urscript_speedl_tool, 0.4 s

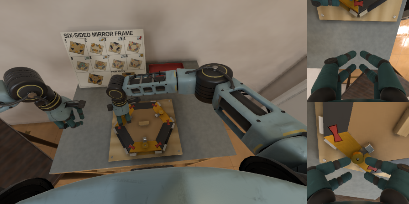R -158 546 253, -15 99 -6, 40 0 -92, 25, tips 18 -21 109, 19 21 109, -19 21 109, -19 -21 109. L -312 447 192, 0 100 0, 10 0 -99, 7, tips 19 12 131, 19 -11 131, -19 -12 131, -19 11 131. Base. Head -5 58. Camera 588, 0 85 53, 100 0 0

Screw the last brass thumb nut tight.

speedl(in_tool([0.001, 0.000, 0.008, 0.00, 0.00, 0.00]), a=5) # right
rq_move(218) # right
set_thumb([0.000, 0.012, 0.000]) # right
set_index([0.000, -0.013, 0.000]) # right
set_middle([0.000, -0.012, -0.001]) # right
set_ring([0.000, 0.011, 0.002]) # right
speedl(in_tool([0.000, 0.000, 0.000, 0.00, 0.00, 0.00]), a=5) # left
rq_move(238) # left
set_thumb([0.000, 0.000, 0.000]) # left
set_index([0.000, 0.000, 0.000]) # left
set_middle([0.000, 0.000, 0.000]) # left
set_ring([0.000, 0.000, 0.000]) # left
set_base([0.000, 0.000, 0.000])
set_head([0.00, 0.00])
